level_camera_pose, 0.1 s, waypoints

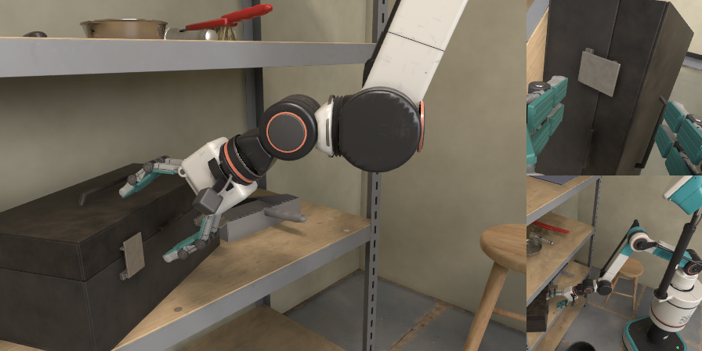R -165 211 570, -79 55 27, -52 -83 18, 99. Camera 908, -1 26 97, 100 3 0
R459553393421555527448417518099

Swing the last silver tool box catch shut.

R466553402421555527448417518120
